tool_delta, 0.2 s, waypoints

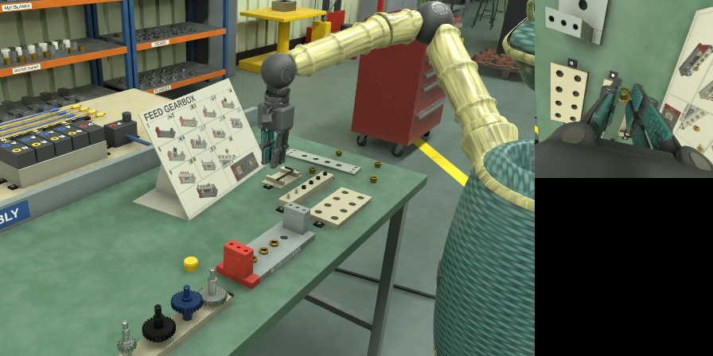R 41 554 1272, 0 100 0, -81 0 59, 18. Base. Camera 1527, 2 44 90, 100 -4 0

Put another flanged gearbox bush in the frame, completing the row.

R535466493501500500483 B500500500
